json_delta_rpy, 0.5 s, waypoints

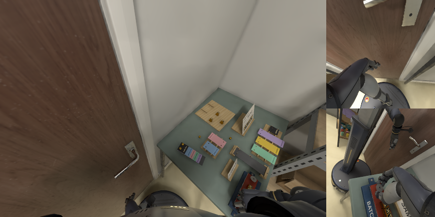R 112 -348 43, 0 3 -100, 7 100 3, 18, tips 14 30 124, 23 62 125, 6 64 124, -10 40 61, -21 40 55. L 166 87 -5, 29 -31 -91, -40 -90 18, 96, tips 15 12 123, 21 -106 124, 4 -106 125, -13 -107 122, -28 -104 102. Base. Camera 128 -6 695, 66 -4 -75, -7 -100 0

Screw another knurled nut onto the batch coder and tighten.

{"right": {"position": {"x": 0.8, "y": 2.1, "z": -0.4}, "rotation": {"roll": 0.1, "pitch": -0.4, "yaw": -21.2}, "grip": 0.02, "thumb": {"thumb_x": 6.9, "thumb_y": 28.2, "thumb_z": -11.3}, "index": {"index_x": -2.1, "index_y": -13.0, "index_z": -4.0}, "middle": {"middle_x": -0.3, "middle_y": -12.7, "middle_z": -5.0}, "ring": {"ring_x": 0.0, "ring_y": 1.0, "ring_z": -3.8}, "little": {"little_x": -0.4, "little_y": 1.0, "little_z": -3.9}}, "left": {"position": {"x": 0.0, "y": 0.3, "z": -0.1}}}
